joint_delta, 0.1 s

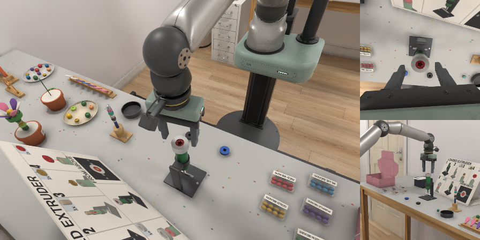R joints -6 47 -14 60 10 74 163, 697 -7 201, 0 0 -100, 19 -98 0, 64. Torso joints 506. Camera 946 191 611, -53 -41 -74, -52 85 -9

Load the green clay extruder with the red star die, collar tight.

R499458503523490518503500
